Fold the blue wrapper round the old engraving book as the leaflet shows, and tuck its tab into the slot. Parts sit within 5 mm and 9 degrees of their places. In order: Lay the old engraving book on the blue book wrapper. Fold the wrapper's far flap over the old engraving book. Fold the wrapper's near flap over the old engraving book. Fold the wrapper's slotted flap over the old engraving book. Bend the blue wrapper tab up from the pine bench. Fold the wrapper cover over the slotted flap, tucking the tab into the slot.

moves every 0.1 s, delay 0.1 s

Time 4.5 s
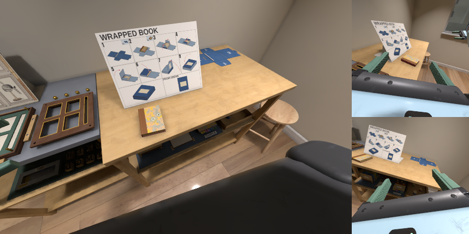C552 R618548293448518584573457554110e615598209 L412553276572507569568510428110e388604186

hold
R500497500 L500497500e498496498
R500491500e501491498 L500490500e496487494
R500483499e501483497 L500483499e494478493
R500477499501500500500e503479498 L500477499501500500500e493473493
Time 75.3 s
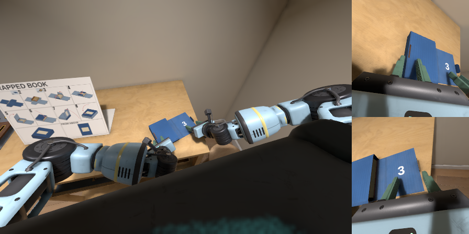C552 R517640344456564563586510550061e606561307 L475634316476562575585476547030e413580275

R496501498
hold
R497499499
R497498499
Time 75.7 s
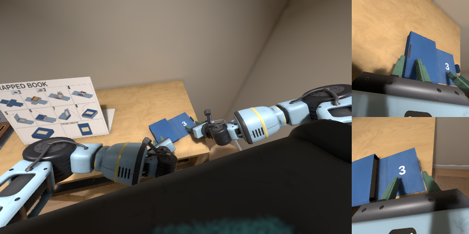C552 R517639343456564563586510550061e605561307 L475634316477562575585475547030e413580275

R497496499499499502500
R498496499
R500498500e501496500
R502500501e501496500
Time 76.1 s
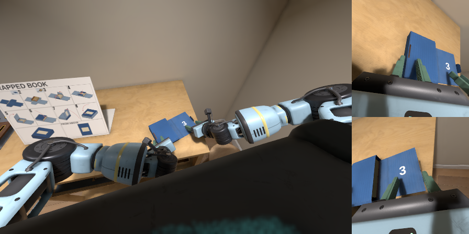C552 R517638343455564563586511550061e606561307 L475634316476562575585476547030e413580275

R502504502
R501506501501500499500
R498504499
R496501498499500500500
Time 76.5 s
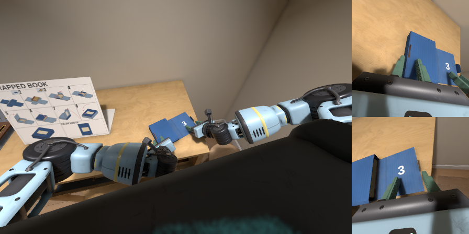C552 R517640344455564563586510550061e605561307 L475634316477562575585476547030e413580275

R496498498497500504500
R497495499495499509500
R499491499492499513500
R500489499491500515500
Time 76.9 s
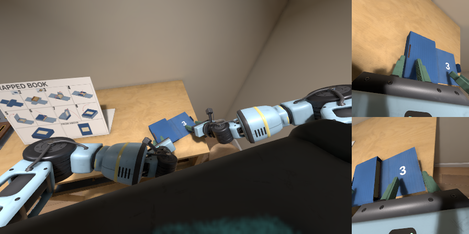C552 R517639343452563561585517550061e607561306 L475634316476562575585476547030e413580275

R500487500491500516500
R499486500491500515500
R498485499493500511500
R497484498496500506500
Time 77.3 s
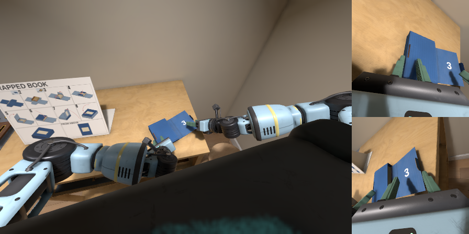C552 R517633344437558552578543546061e615559300 L475634316476562575585476547030e413580275

R494482497499500502500
R491481496501500499500
R488478494501500498500
R486477492501500498500
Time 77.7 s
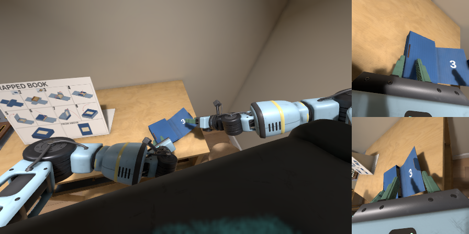C552 R514624342435557551576547545061e616556299 L475634316476562575585476547030e413580275

R482477490502500497500
R479478489502500496500e483486517
R476482487503500495500
R476486487503500495500
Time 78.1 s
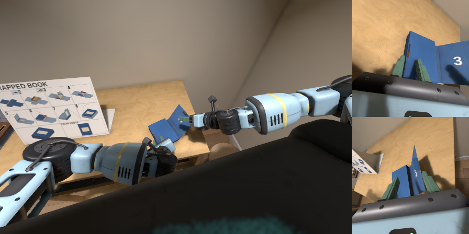C552 R506614337438558552578542546061e611550304 L475634316476562575585475547030e413580275

R485492492502500497500
hold
R500500500
hold
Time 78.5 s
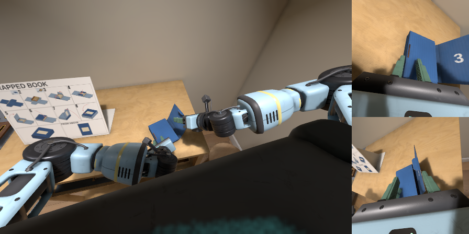C552 R500611334440559554580537547060e605549310 L475634316477562575585475547030e413580275

hold
R489502497499500501500 L500501501496500506500
R479505494 L500500500492500512500
R479507492499500502500 L499500500491500514500e517491509
R484507492499500502497 L498499500492501514504
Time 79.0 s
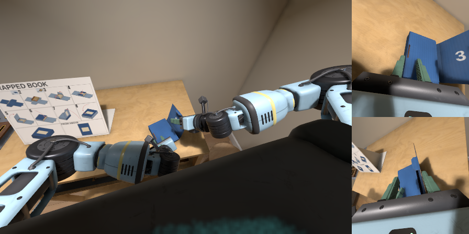C552 R496612332440559553579539547061e600550312 L475634316471563572587485548030e416579277

R485506491499500501497 L498499500493505514500
R483505490 L497499501495509512504
R484505491 L497500503498514507500
R486505492500500500497 L497501504501517503503
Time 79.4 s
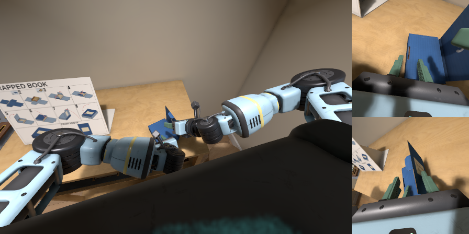C552 R488614328439559553579541546058e592555315 L474633316464563569591507541038e420575280

R489504493501500499500 L498501504502518501500
R491504495 L499501504502518501500
R493504496 L499501504502518501500
R494503497500500500496 L499502504502518500504
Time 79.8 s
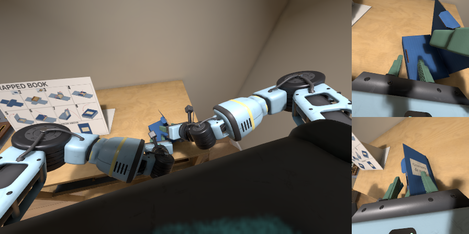C552 R484616325439559553579539547055e586558318 L474633318480560577598508520041e412569280

R494503497 L499502505502518500500
R494503497 L499502505502518500500
R494504497 L499502505502518500500
R494504497 L499502505502518500505e478492492
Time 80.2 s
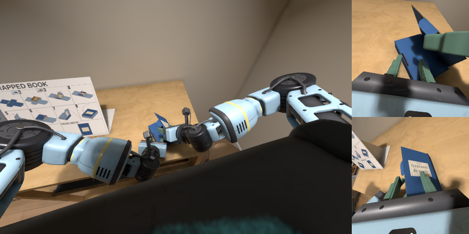C552 R481618324439559553579539547051e583560318 L473633320504556583599507490044e404564278

R495504497e492500502 L500502504502518499500e475498487
R496504497500500499497e493500502 L500503504502519499500e474502484
R496504498e495502501 L500503505502519499500e476503483
R496506498 L501503505501518499504e478504483
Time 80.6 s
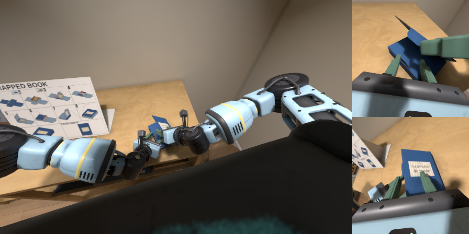C552 R478619322440559553579539547048e580561319 L474633322528552581593506464049e393562273

R496505498 L501503505501518499500
R496505498 L502503504502518499500
R497505498 L502503505502518499500
R497505498500499501497 L502504505501518499504
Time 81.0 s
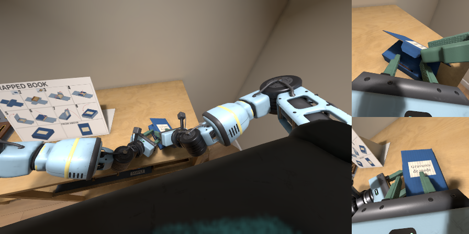C552 R477622321440560553580539547048e577563319 L475632324550548572580505441053e385563266

R497505499 L503504504501518499500
R497505499500500500500 L504504503501519498503
R498504499 L504504503500519498500
R498503499 L501505503500516499500
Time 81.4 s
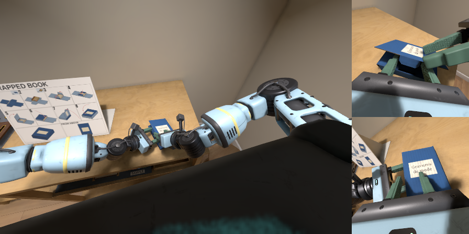C552 R475624321439559553579539547045e576565319 L476632325570543556561504421060e381568261

R499502499500500499500 L498503501500510500500
R499501500501500497500 L492500497
R499502500504500493500 L483499492499501502500
R498504499507500489500 L473498487498500502503
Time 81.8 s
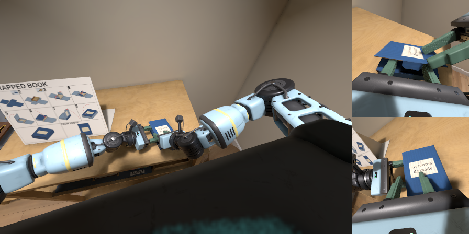C552 R475625320440560553580538547045e574565319 L476632326579542545548503412060e379576254

R497505499508500487500 L467498486496500504503
R497505499508500486500 L466498487495500506503
R498506499507500488500 L472499490495500508500
R499506499506500490500 L480500492495500509500
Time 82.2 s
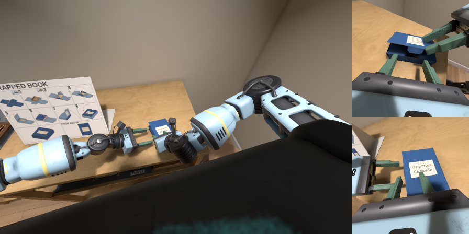C552 R474626320450563559584519550045e564564321 L464631320577547543548501412066e371568249

R500504500504500493500 L489500497496500506500
R499503500502500497500
L500501500
hold
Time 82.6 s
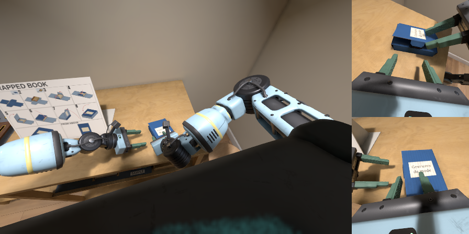C552 R473628319459564564586504551045e557564321 L457631317572557539548500412066e370558251

R500500500500500500500
hold
L500500500
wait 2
R501500500500500499492
R503500501501500498500
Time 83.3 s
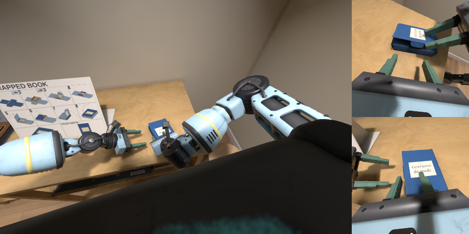C552 R473629319459564565586503551045e557564321 L457631317572558539548500412066e370557251

R503501502e498496501
R502501502
R502501501500500499500
R502501501
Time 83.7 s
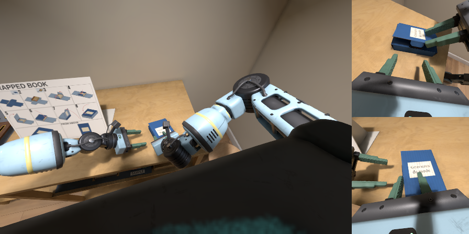C552 R474629320460564565586502551037e557563321 L457631317572557539548500412066e370557251

hold
hold
hold
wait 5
R501501501
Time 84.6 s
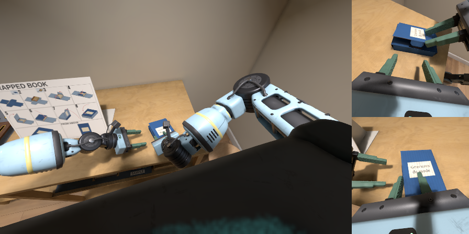C552 R475629320460565565586501551037e557563321 L457631317572557539548500412066e370557251

hold
hold
R500500500
hold
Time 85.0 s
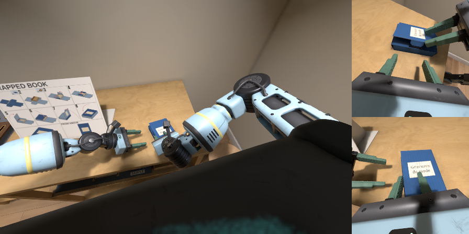C552 R475629320460565565586501551037e557563321 L457631317572557539548500412066e370557251

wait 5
R501500500
hold
hold
hold
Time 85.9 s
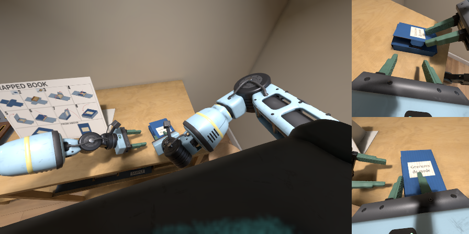C552 R475629320460565565586501551037e558562321 L457631317572557539548500412066e370557251

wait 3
R500502500501500499500
R500503500501500498500
R500504500502500497500
R500504500502500497500
hold
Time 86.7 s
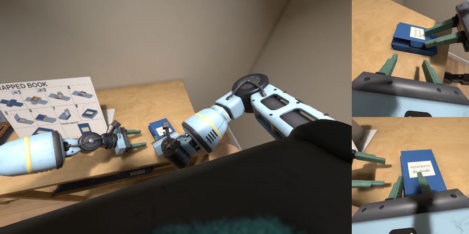C552 R475630320462564567586497551037e556563321 L457631317572558539548500412066e370557251

hold
hold
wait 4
R499501500501500499500
R499502500501500498500
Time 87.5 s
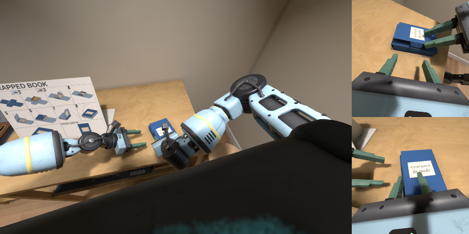C552 R475630320463564567586496551037e555563321 L457631317572557539548500412066e370557251

R499502500
R500502500
R500502500
R499502500
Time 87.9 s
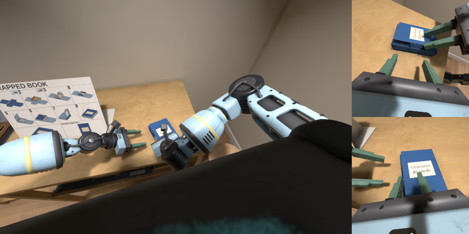C552 R475631320464564568586494551037e554564321 L457631317572557539548500412066e370557251

hold
hold
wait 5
R499501499
hold
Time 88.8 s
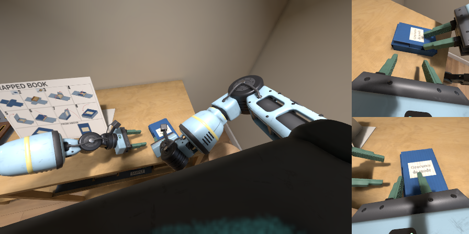C552 R474632320464564568586494551037e553564321 L457631317572557539548500412066e370557251

R499501499500500501500
hold
hold
hold
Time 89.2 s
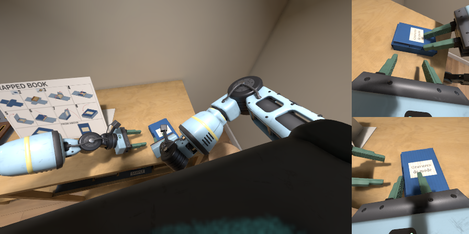C552 R474632320464564568586494551037e553565321 L457631317572557539548500412066e370557251

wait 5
R499500500499500501500
R498501499
R498501499
R498501499
R498500499499500501500
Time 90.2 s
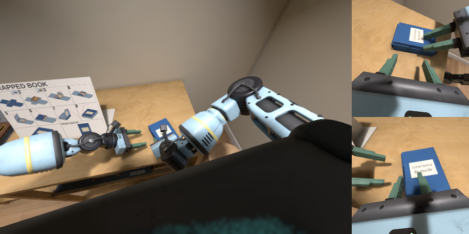C552 R474632319463564567586496551037e553565320 L457631317572558539548500412066e370557251

R499501499
R499501499499500502500
R499501499499500502500
R499501499499500502500
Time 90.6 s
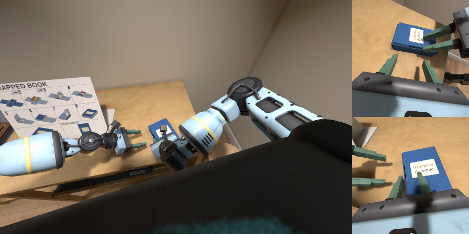C552 R473632319462564567586497551037e553565320 L457631317572558539548500412066e370557251

R500502500499500502500
R500502500498500502500
R500502500498500502500
R500502500500500500500
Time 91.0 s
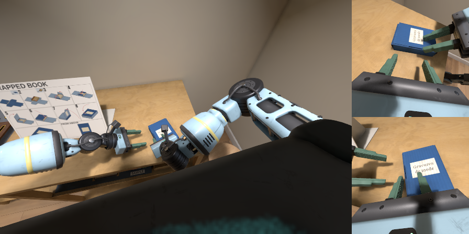C552 R473633319460564566586501551037e555566320 L457631317572557539548500412066e370557251

R500503500501500498500
hold
hold
hold
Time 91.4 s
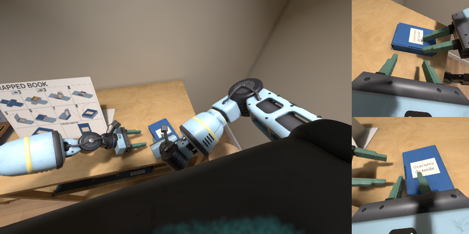C552 R472633319460564566586501551037e554566320 L457631317572557539548500412066e370557251

hold
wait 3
R501488500500499500515
R501475500500498500500
R502477501501492500500
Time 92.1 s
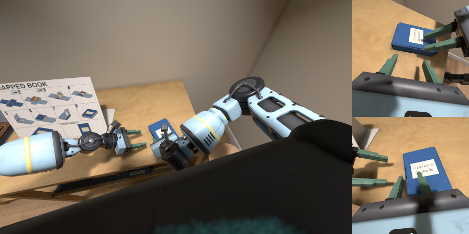C552 R473629319460564565585500552043e555565320 L457631317572558539548500412066e370557251

R504490501501486499500
R505496501501483499500
R505498500502483500500 L501499501500500500486
R506500499502483500500 L504494507499499500500
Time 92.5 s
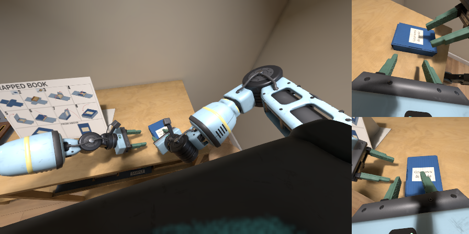C552 R474625319447563557573498569052e562557322 L457631317572557539548500412065e370557251

R506500499502483499500 L509489514497499500500
R506499500502482499500 L511487518496500500500
R505500500501482499500 L512489519496500499500
R505500500501483500500e525495495 L513492520495499499500
